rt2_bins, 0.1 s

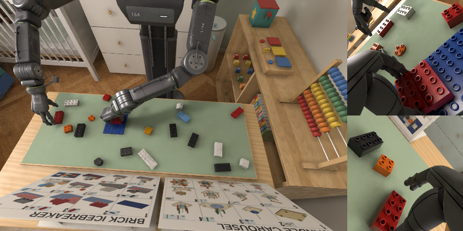R 449 -429 51, 0 0 -100, 98 22 0, 81, tips 12 -11 103, 20 88 105, 5 90 105, -8 33 56, -18 32 50. L 448 -149 39, 0 -1 -100, -1 100 -1, 57, tips 13 -5 104, 19 -74 105, 6 -74 105, -9 -36 47, -19 -35 43. Base. Camera 803 132 700, -51 0 -86, -5 100 3

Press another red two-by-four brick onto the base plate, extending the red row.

0 128 128 128 128 128 128 0 128 128 128 128 128 128 128 128 128 128 128 128 128 128 128 128 128 128 128 128 128 120 128 128 128 128 128 128 128 128 128 128 128 128 128 128 128 128 128 128
